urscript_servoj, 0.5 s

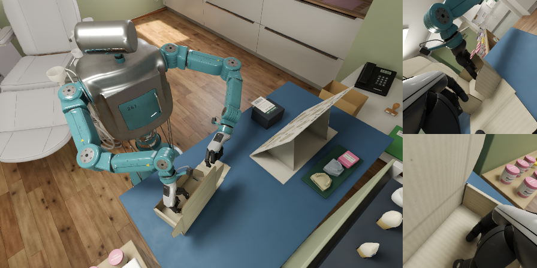R joints 83 13 -71 70 44 -93 124, 648 -85 26, 18 40 -90, 41 -86 -30, 22, tips 15 22 124, 15 74 126, 6 43 75. L joints 83 48 -83 93 106 -30 -44, 584 116 49, 29 -28 -91, -31 88 -37, 36, tips 15 -12 114, 15 -83 115, 6 -44 75. Torso joints 258. Base. Camera 1011 -197 898, -54 33 -77, 58 81 -6
servoj([1.4476, 0.2267, -1.2369, 1.2174, 0.7699, -1.6224, 2.1635]) # right
rq_move(197) # right
set_thumb([0.015, 0.022, 0.124]) # right
set_index([0.015, 0.074, 0.126]) # right
set_middle([0.006, 0.043, 0.075]) # right
servoj([1.4569, 0.8364, -1.4477, 1.6316, 1.8574, -0.5249, -0.7632]) # left
rq_move(159) # left
set_thumb([0.015, -0.012, 0.114]) # left
set_index([0.015, -0.083, 0.115]) # left
set_middle([0.006, -0.044, 0.075]) # left
set_torso([0.258])
set_base([0.000, 0.000, 0.0000])

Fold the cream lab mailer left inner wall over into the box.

servoj([1.4297, 0.2232, -1.2376, 1.1910, 0.7806, -1.6010, 2.1521]) # right
rq_move(176) # right
set_index([0.012, 0.089, 0.126]) # right
servoj([1.4558, 0.8373, -1.4440, 1.6288, 1.8624, -0.5286, -0.7677]) # left
rq_move(155) # left
set_thumb([0.015, -0.011, 0.114]) # left
set_index([0.015, -0.084, 0.116]) # left
set_middle([0.006, -0.044, 0.074]) # left
set_base([0.000, 0.000, 0.0003])
